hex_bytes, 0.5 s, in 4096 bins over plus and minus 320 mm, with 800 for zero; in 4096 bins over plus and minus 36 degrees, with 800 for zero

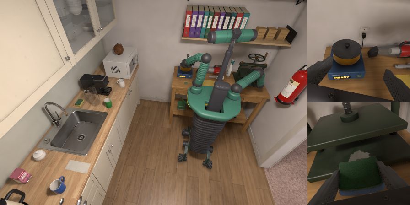R 1327 1313 1716, 16 50 85, 98 0 -18, 77. L 435 1031 1751, 31 52 80, 91 8 -40, 110. Base. Camera 2251, 0 70 71, 100 0 0

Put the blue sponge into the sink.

7C47FD7348008008004F2800800800800800800000800800800
